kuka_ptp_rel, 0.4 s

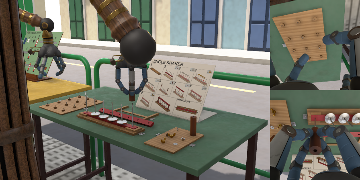R joints 88 43 -121 129 36 -101 5, 416 -231 186, 0 0 -100, 71 70 0, 20, tips 0 -19 178, 20 -1 178, 0 21 178, -20 -1 177. L joints 85 78 -128 123 57 -67 -7, 423 413 182, 0 0 -100, -57 82 0, 55, tips 0 38 168, 146 0 157, 0 -37 168, -146 0 157. Torso joints 616. Base. Camera -557 -1135 520, 72 65 -24, 67 -74 -2

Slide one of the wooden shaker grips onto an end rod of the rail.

R: PTP_REL {A1 -1.67, A2 2.28, A3 -1.62, A4 -1.96, A5 0.70, A6 4.37, A7 1.78}
R: GRIP(5.4)
R: SET_index({index_x 0.5, index_y 1.0, index_z 0.0})
R: SET_ring({ring_x -0.6, ring_y 0.4, ring_z 0.9})
L: GRIP(55.6)
